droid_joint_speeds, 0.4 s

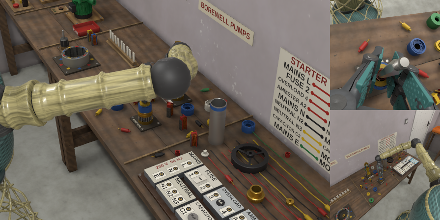R joints 110 47 53 99 -38 -72 -105, 669 -191 134, -44 43 -79, 70 71 0, 18. Torso joints 639. Base. Camera -387 -1409 1248, 56 58 -59, 72 -70 -1

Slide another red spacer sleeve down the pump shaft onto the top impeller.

[0.00, 0.00, 0.00, 0.00, 0.00, 0.00, -0.01, 0.48, -0.001, 0.000, 0.000, 0.000]
